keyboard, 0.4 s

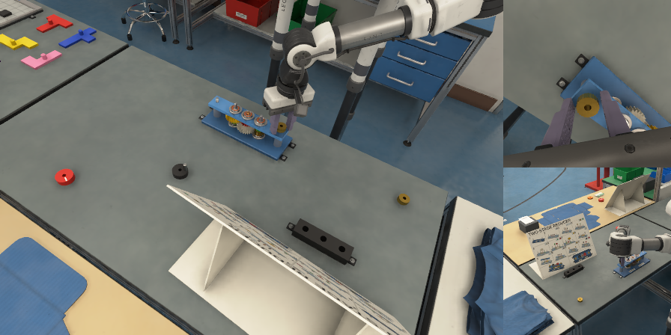R 128 580 591, -1 100 0, -92 0 -39, 35. Base. Camera 662, 7 79 61, 100 -9 0

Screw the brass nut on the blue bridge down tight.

> q49 x35
